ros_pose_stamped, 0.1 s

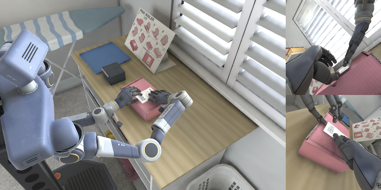R 593 -56 806, 0 15 -99, -5 99 15, 30, tips 56 104 74, 26 143 97, 4 155 101, -18 144 98, -40 123 85. L 504 34 864, 85 18 -49, -50 3 -86, 25, tips 14 -25 124, 21 -65 125, 4 -65 125, -12 -65 122, -27 -67 109. Base. Camera 86 -719 1773, 35 60 -72, 86 -52 -1
right_pose: {position: {x: 0.5930, y: -0.0561, z: 0.8055}, orientation: {x: -0.023, y: 0.997, z: 0.076, w: 0.004}}
right_gripper: {position: 0.0301}
right_thumb: {thumb_x: 0.0558, thumb_y: 0.1038, thumb_z: 0.0742}
right_index: {index_x: 0.0265, index_y: 0.1432, index_z: 0.0974}
right_middle: {middle_x: 0.0040, middle_y: 0.1546, middle_z: 0.1007}
right_ring: {ring_x: -0.0179, ring_y: 0.1444, ring_z: 0.0980}
right_little: {little_x: -0.0398, little_y: 0.1225, little_z: 0.0848}
left_pose: {position: {x: 0.5039, y: 0.0343, z: 0.8642}, orientation: {x: -0.633, y: 0.587, z: -0.290, w: 0.413}}
left_gripper: {position: 0.0247}
left_thumb: {thumb_x: 0.0142, thumb_y: -0.0250, thumb_z: 0.1239}
left_index: {index_x: 0.0213, index_y: -0.0648, index_z: 0.1252}
left_middle: {middle_x: 0.0036, middle_y: -0.0646, middle_z: 0.1253}
left_ring: {ring_x: -0.0121, ring_y: -0.0654, ring_z: 0.1217}
left_little: {little_x: -0.0273, little_y: -0.0673, little_z: 0.1093}
base: {forward: 0.0000, left: 0.0000, turn_left: 0.000}

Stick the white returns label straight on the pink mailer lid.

right_pose: {position: {x: 0.5932, y: -0.0586, z: 0.7994}, orientation: {x: -0.022, y: 0.998, z: 0.053, w: -0.001}}
right_gripper: {position: 0.0151}
right_thumb: {thumb_x: 0.0554, thumb_y: 0.1037, thumb_z: 0.0742}
right_index: {index_x: 0.0271, index_y: 0.1429, index_z: 0.0977}
right_middle: {middle_x: 0.0040, middle_y: 0.1436, middle_z: 0.1117}
right_ring: {ring_x: -0.0167, ring_y: 0.1417, ring_z: 0.1005}
left_pose: {position: {x: 0.4939, y: 0.0352, z: 0.8641}, orientation: {x: -0.634, y: 0.587, z: -0.289, w: 0.413}}
left_gripper: {position: 0.0245}
left_thumb: {thumb_x: 0.0150, thumb_y: -0.0256, thumb_z: 0.1245}
left_index: {index_x: 0.0213, index_y: -0.0678, index_z: 0.1252}
left_middle: {middle_x: 0.0037, middle_y: -0.0681, middle_z: 0.1252}
left_ring: {ring_x: -0.0121, ring_y: -0.0685, ring_z: 0.1217}
left_little: {little_x: -0.0273, little_y: -0.0703, little_z: 0.1093}
base: {forward: 0.0000, left: -0.0001, turn_left: 0.000}
